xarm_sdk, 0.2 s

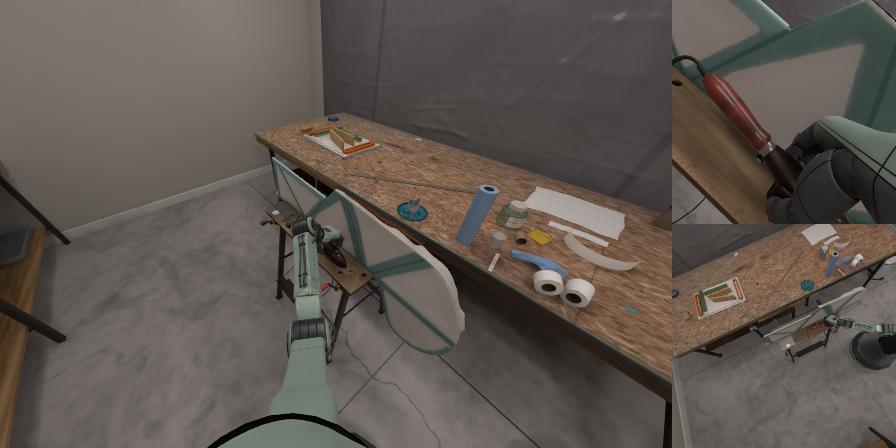R 716 -361 831, 6 -1 -100, 32 -95 3, 41, tips 21 36 148, 28 91 149, 5 102 149, -16 97 145. Base. Head -31 40. Camera 103 -44 1558, 65 -39 -65, -52 -86 0
arm.set_servo_cartesian([716.5, -360.5, 831.3, 178.3, -3.1, 18.5])
arm.set_gripper_position(302)
arm.move_thumb(20.8, 36.3, 147.7)
arm.move_index(27.8, 90.8, 149.4)
arm.move_middle(4.6, 101.8, 149.5)
arm.move_ring(-16.5, 97.4, 145.3)
base.move(0.0, 0.0, 0.0)
head.move(-31.0, 40.3)

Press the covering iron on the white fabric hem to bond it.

arm.set_servo_cartesian([728.9, -357.6, 867.1, 178.1, -3.2, 18.5])
arm.set_gripper_position(195)
arm.move_thumb(20.8, 64.3, 136.7)
arm.move_index(26.9, 80.2, 147.8)
arm.move_middle(5.5, 91.5, 148.3)
arm.move_ring(-15.5, 90.4, 144.3)
head.move(-31.1, 40.3)
